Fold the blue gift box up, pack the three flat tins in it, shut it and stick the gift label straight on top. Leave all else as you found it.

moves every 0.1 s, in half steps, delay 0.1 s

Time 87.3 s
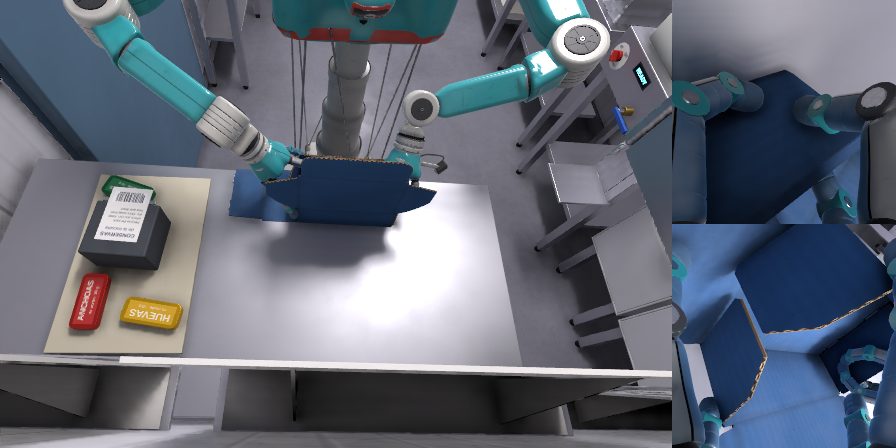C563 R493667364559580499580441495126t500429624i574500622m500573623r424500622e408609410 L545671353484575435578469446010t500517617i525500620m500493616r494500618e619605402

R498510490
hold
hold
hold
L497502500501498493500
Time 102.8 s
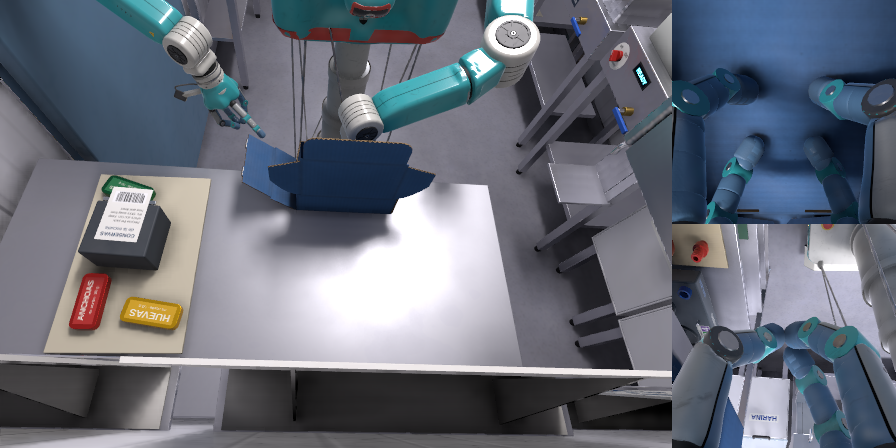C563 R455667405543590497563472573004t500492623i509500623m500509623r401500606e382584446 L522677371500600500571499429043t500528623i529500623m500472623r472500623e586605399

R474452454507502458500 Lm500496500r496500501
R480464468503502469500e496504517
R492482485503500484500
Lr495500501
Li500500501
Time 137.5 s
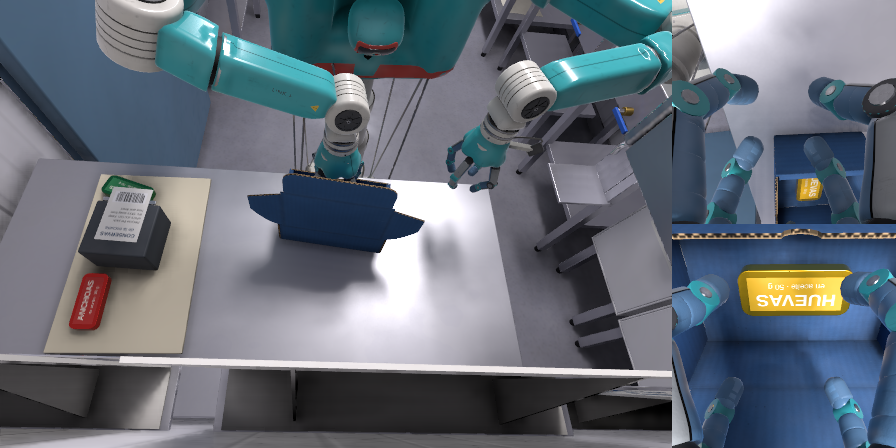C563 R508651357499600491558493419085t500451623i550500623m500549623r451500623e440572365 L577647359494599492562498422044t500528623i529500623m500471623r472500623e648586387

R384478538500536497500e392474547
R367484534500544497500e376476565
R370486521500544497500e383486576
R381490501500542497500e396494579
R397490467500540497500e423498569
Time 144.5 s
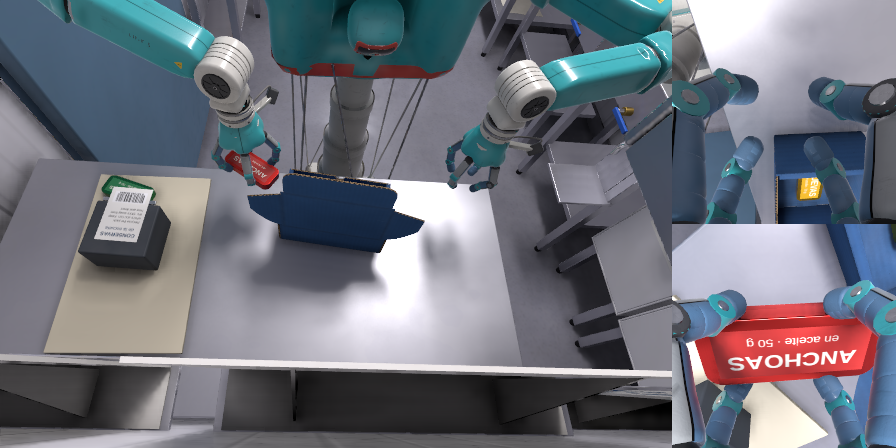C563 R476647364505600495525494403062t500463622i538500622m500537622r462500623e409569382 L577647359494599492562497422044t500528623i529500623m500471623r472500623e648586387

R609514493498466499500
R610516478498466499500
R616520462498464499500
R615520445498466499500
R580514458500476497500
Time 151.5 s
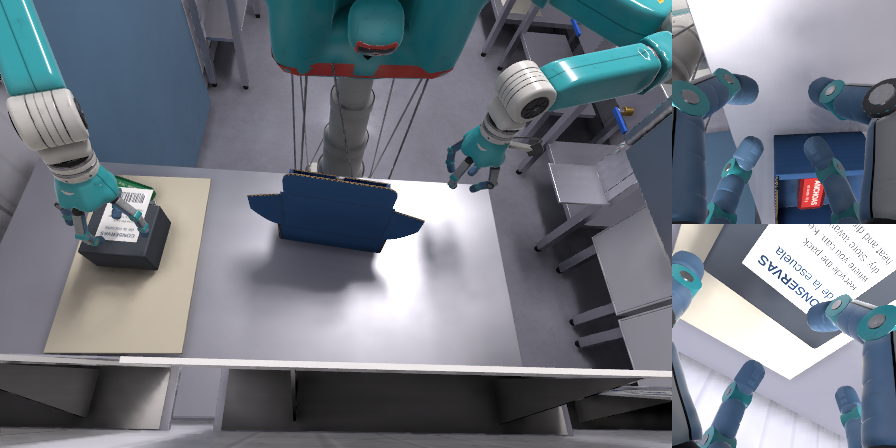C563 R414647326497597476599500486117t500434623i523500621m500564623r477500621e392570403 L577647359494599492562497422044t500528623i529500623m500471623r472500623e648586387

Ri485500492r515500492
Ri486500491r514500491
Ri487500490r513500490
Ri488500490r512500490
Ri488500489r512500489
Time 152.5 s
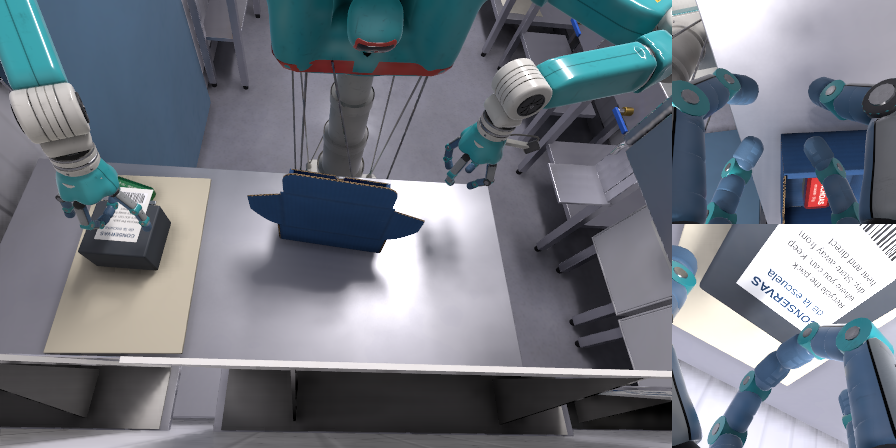C563 R411647339496597476599500483120t500433623i504500610m500566623r495500610e391570418 L575647368494599492560498420044t500528623i529500623m500471623r472500623e647586395

R499496504 L499496504 B451500475
B458499476
B469499480
R501500496 B484499485
hold
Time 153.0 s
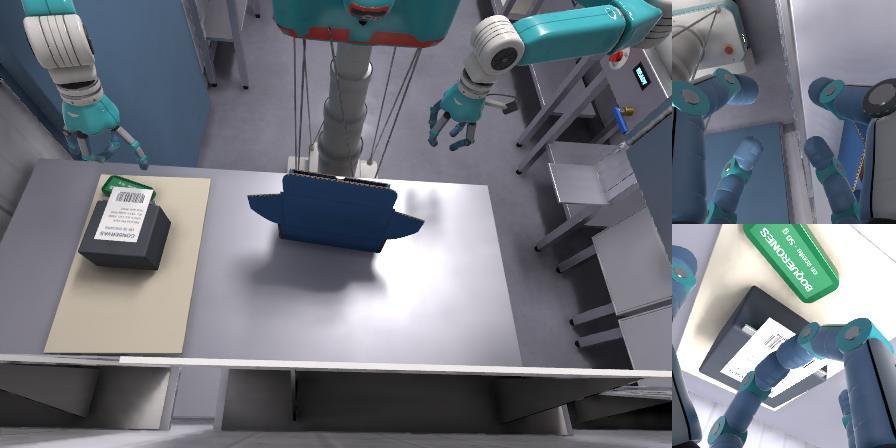C563 R404646366495597476598500478120t500433623i504500610m500566623r495500610e389570444 L569647386493599492556497417044t500528623i529500623m500471623r472500623e643586407

R501500493
hold
L502496507
hold
hold
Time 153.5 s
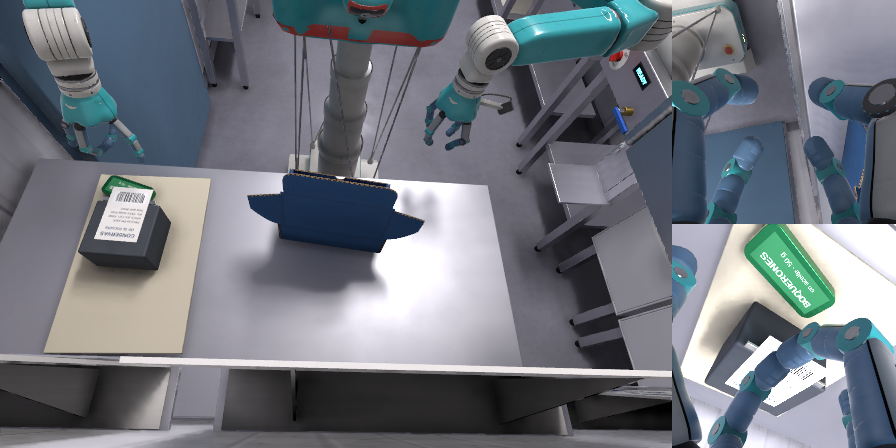C563 R403646367495597476597500477120t500433623i504500610m500566623r495500610e388570445 L569647385493599492555497417044t500528623i529500623m500471623r472500623e642586406

hold
hold
hold
Ri492500499r508500499 B500500500
Ri488500490r511500490
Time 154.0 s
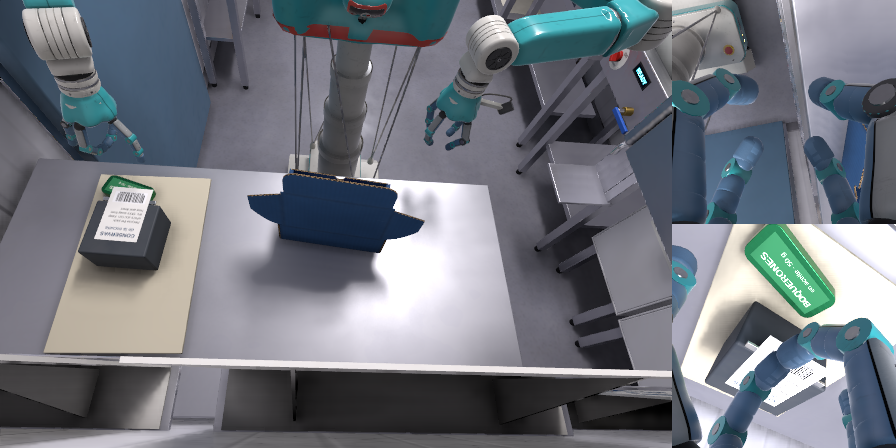C563 R403647366495597476597500477120t500433623i504500610m500566623r495500610e388570445 L569647385493599492555497417044t500528623i529500623m500471623r472500623e642586406

Ri488500489r512500489
Ri488500489r512500489
Ri488500489r512500489
Ri488500489
hold
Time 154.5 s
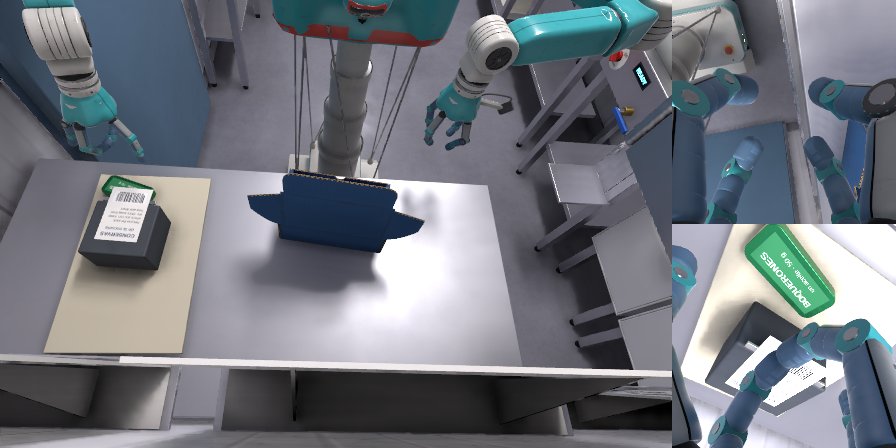C563 R403647366495597476597500477120t500433623i504500611m500566623r495500611e388570445 L569647385493599492555497417044t500528623i529500623m500471623r472500623e642586406

hold
Rr512500489
hold
hold
R502522486503508500500
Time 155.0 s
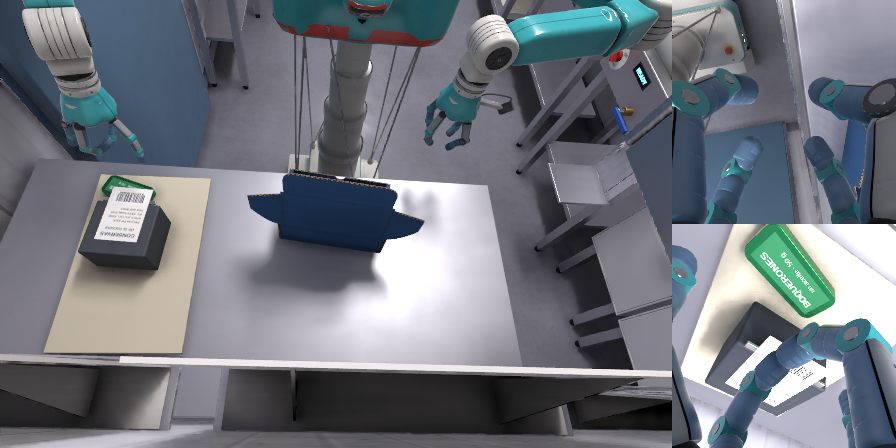C563 R403647366495597476597500477120t500433623i504500610m500566623r495500610e388570445 L569647385493599492555497417044t500528623i529500623m500471623r472500623e642586406

R502548473504516498500
R502562479503512500500
R501562490
R498562499
R498562499
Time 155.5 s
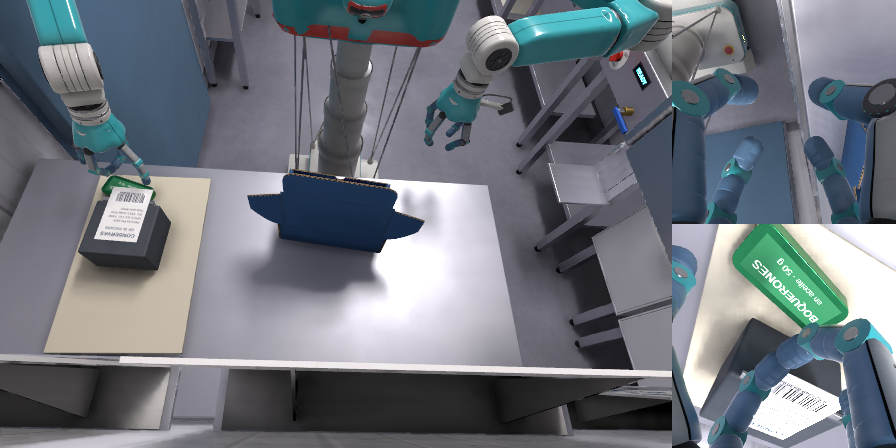C563 R404661362493597479595500470120t500433623i504500610m500566623r495500610e391578436 L569647385493599492555497417044t500528623i529500623m500471623r472500623e642586406

R498556499
R500544500
R499530502e507512485
R500518503
R500506500
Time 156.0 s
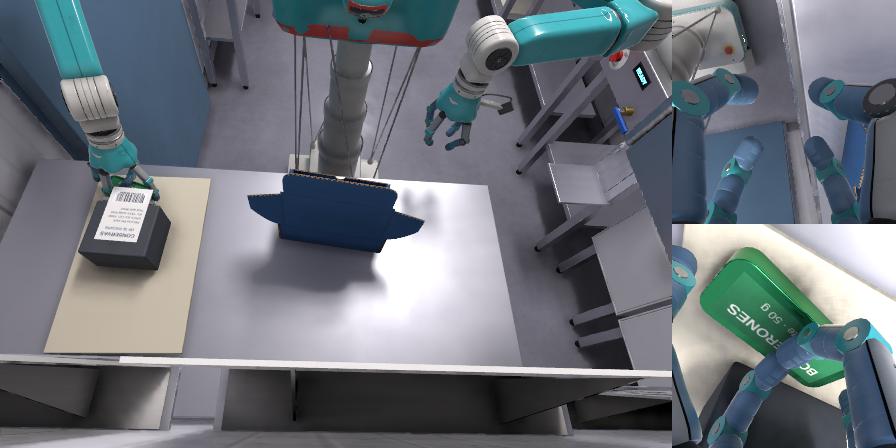C563 R403674361493597478595500470120t500433623i504500610m500566623r495500610e393582432 L569647385493599492555497417044t500528623i529500623m500471623r472500623e642586406

R500502500500502500500
hold
hold
R500498503
R500502503
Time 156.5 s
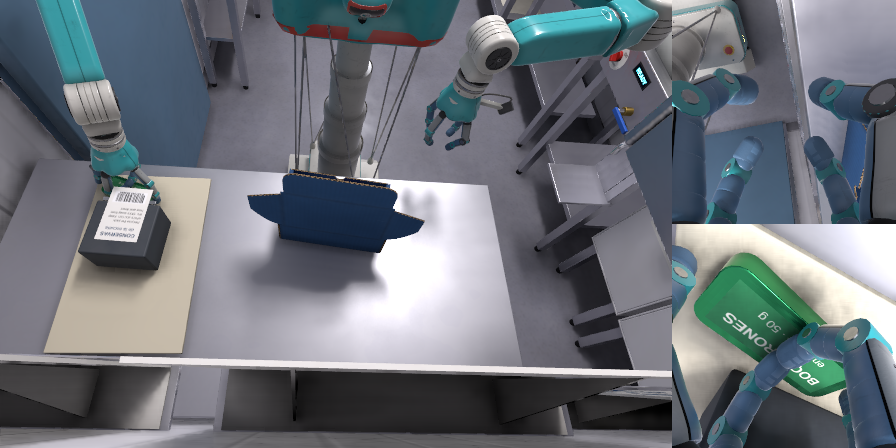C563 R403675361493597479595500469120t500433623i504500610m500566623r495500610e393583432 L569647385493599492555497417044t500528623i529500623m500471623r472500623e642586406

hold
hold
Rt500508501m500494500r512500489
Rt500523502m500482503
Rt500523501
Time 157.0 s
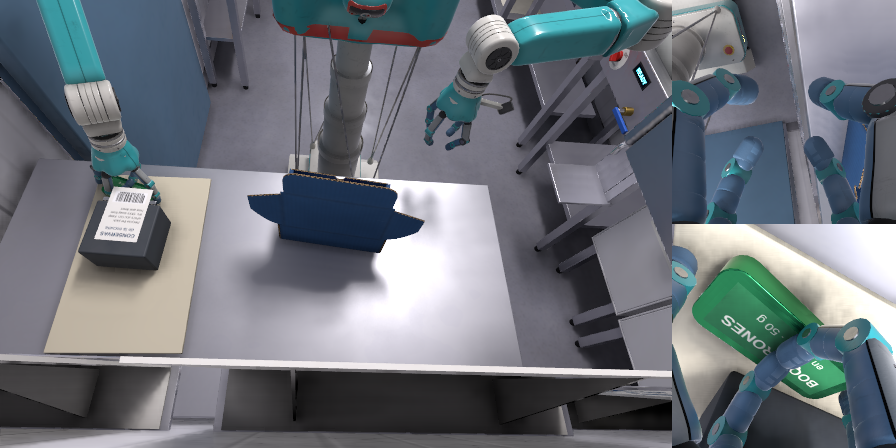C563 R403675361493597479595500469107t500441624i504500610m500561624r495500610e393583432 L569647385493599492555497417044t500528623i529500623m500471623r472500623e642586406

Rt500521499m500484501
Rt500525497m500482501
Rt500531495
Rt500533494
Rt500532493i489500490m500477502
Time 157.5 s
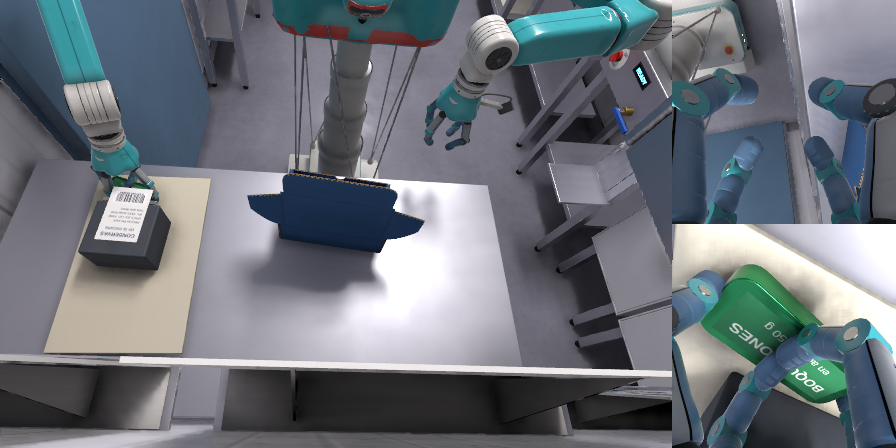C563 R403675361493597479595500469099t500452624i504500610m500564623r495500610e393583432 L569647385493599492555497417044t500528623i529500623m500471623r472500623e642586406

Rt500532492i490500491m499473503
Rt500532490i491500491m498471503
hold
hold
R502486504
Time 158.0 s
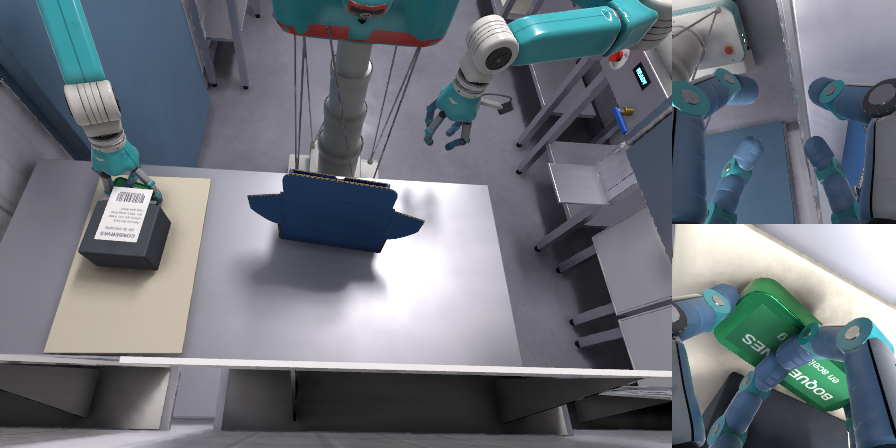C563 R403675361493597479595500469099t500459623i505500609m500571621r495500609e393583432 L569647385493599492555497417044t500528623i529500623m500471623r472500623e642586406

R504474508
R504460517t500500501r511500489
R506448526i490500491
R508436531t500501501i489500490
R509426529t500512499
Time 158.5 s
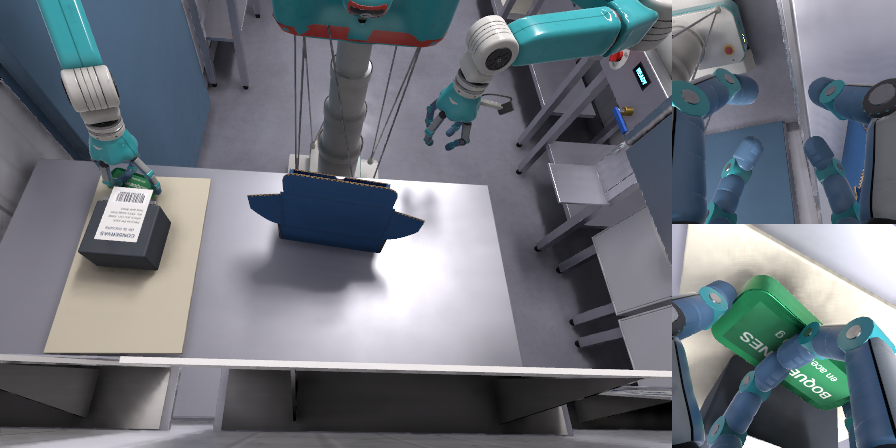C563 R405666365493597479595500469100t500451624i505500609m500564624r495500609e390577438 L569647385493599492555497417044t500528623i529500623m500471623r472500623e642586406

R507412522t500523497
R506406515t500528495
R509436508
R516472503
R527494499501498498500e508492488
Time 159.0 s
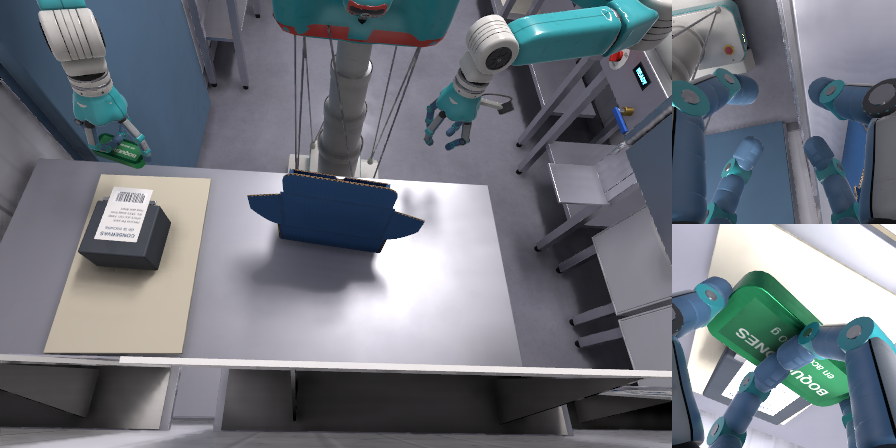C563 R407647369493597478595500469099t500455624i505500609m500567623r495500609e388570445 L569647385493599492555497417044t500528623i529500623m500471623r472500623e642586406

R542498497
R559498495500496500500
R570498494
R585498493500496500500
R597498491500494500500
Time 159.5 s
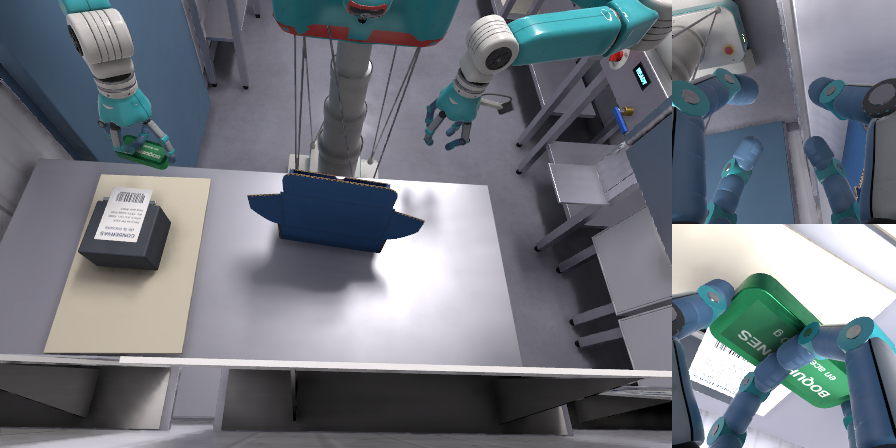C563 R424648368494597479596500472099t500455624i505500609m500567623r495500609e392570437 L569647385493599492555497417044t500528623i529500623m500471623r472500623e642586406

R613500488500494500500e542500436
R624502484500494500500e554498427
R636502482500492500500e569500419
R645502481498492499500e580504418
R649502479498492499500e591510420
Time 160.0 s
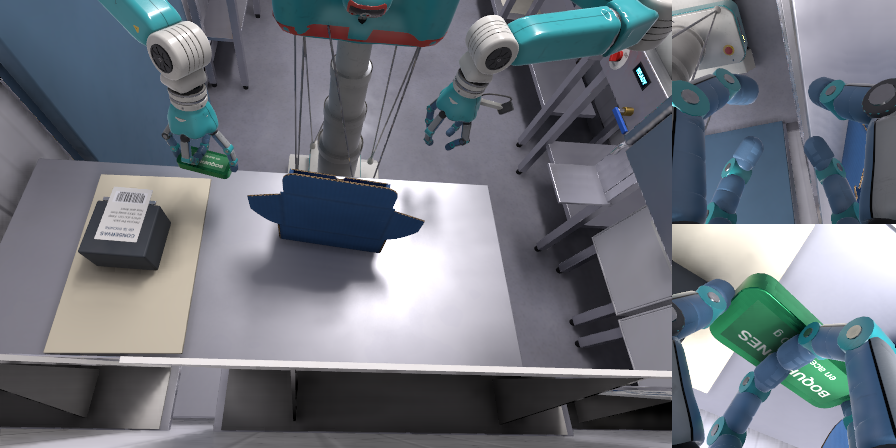C563 R458649363495597478598500478099t500455624i505500609m500567623r495500609e409570418 L569647385493599492555497417044t500528623i529500623m500471623r472500623e642586406

R652502479500492500500e608512422
R652504479500492500500e616514431
R653504478498492499500e624520440
R651504476498492499500e627526453
R642504478498492499500e623528466
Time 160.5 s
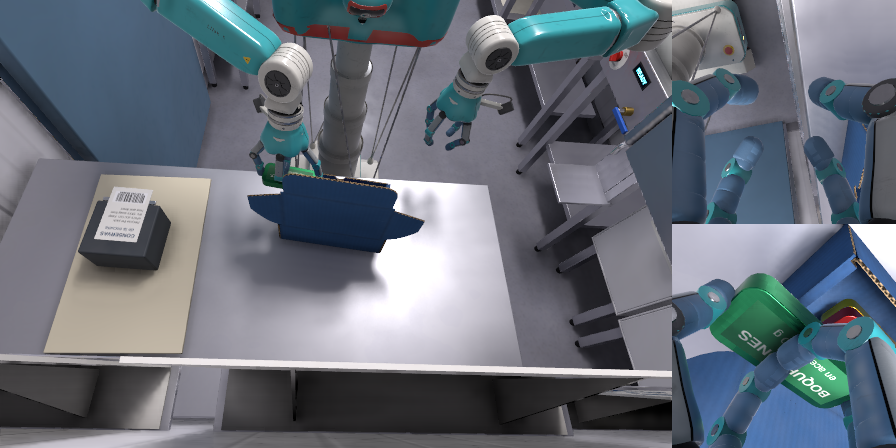C563 R496650357496597478599500485099t500455624i505500609m500567623r495500609e441575400 L569647385493599492555497417044t500528623i529500623m500471623r472500623e642586406

R587502490e580514484
R530498499e527502496
hold
R496498502
R500504500
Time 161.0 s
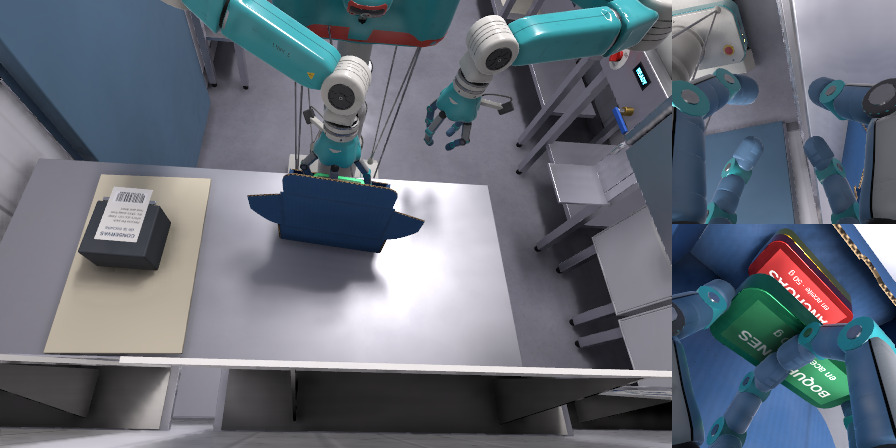C563 R511651355498597477599500487099t500455624i505500609m500567623r495500609e451576398 L569647385493599492555497417044t500528623i529500623m500471623r472500623e642586406

R502534494
R502566488
R501568490
R501550496
R502532501
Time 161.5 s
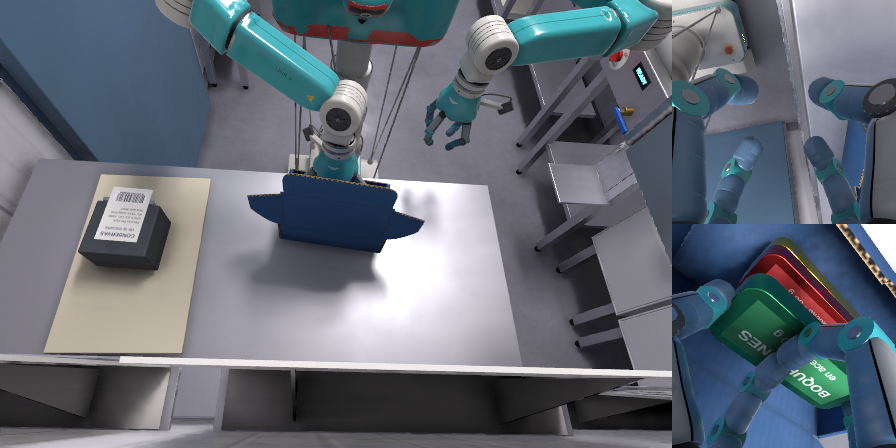C563 R512664352498597478599500487099t500455624i505500609m500567623r495500609e454586397 L569647385493599492555498417044t500528623i529500623m500471623r472500623e642586406

R499522504
R499510502500500500500
hold
hold
Rt500501500i499500500m500499501
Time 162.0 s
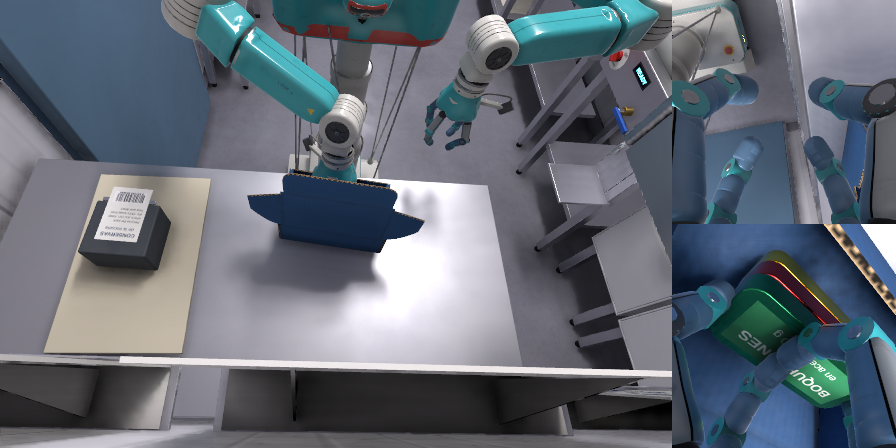C563 R512668353497597478599500488099t500455624i505500609m500568623r495500609e454588397 L569647385493599492555497417044t500528623i529500623m500471623r472500623e642586406

Rt500480498m500502501
Rt500475496m500500502r511500489
Rt500473494i499500500r511500489
Rt500494499m500503500
Rt500507503m500507498r511500489
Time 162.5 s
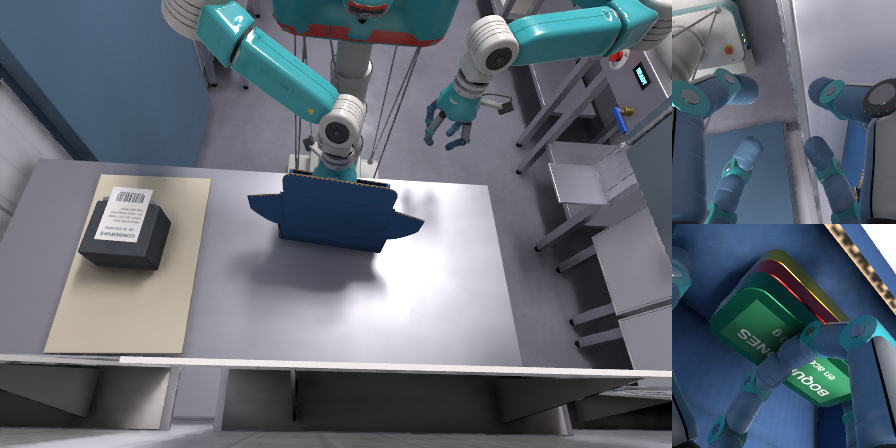C563 R512668352498597478599500488126t500430620i506500609m500571624r497500608e454588397 L569647385493599492555497417044t500528623i529500623m500471623r472500623e642586406

Rt500512504m500509496
Rt500509502m500504498r511500489
Rm500500499
Rm500498501
Rt500501500
hold
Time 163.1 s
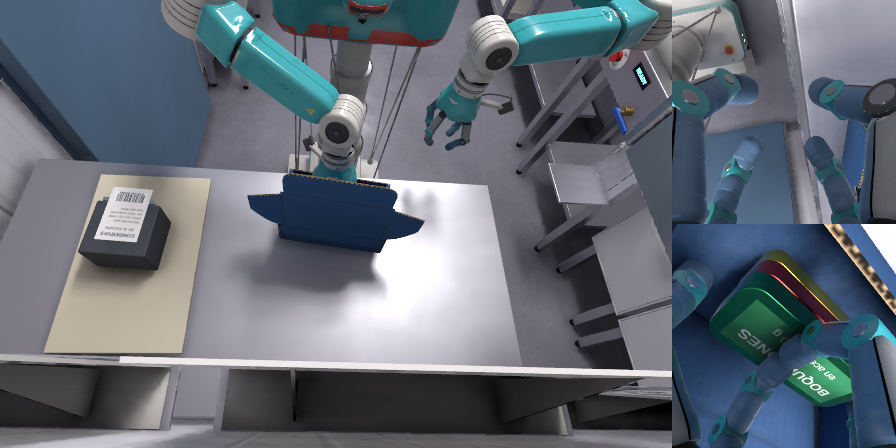C563 R512668352498597478599500488121t500442623i507500609m500575622r497500608e454588397 L569647385493599492555497417044t500528623i529500623m500471623r472500623e642586406

R500496503t500510500i522500514m500493501r494500506 L498494499500502500500t500502500i501500500m500498500r497500500
R500484503t500518500i524500514m500485501r472500515 L487482484498516499500
R499468504i523500513 L475468468496532499500r498500500
R492454512t500513500m500488500e487464502 L468462460494540498500i501500500
R486438517t500505499i500500501m500492502r499500501 L468462457494540498500
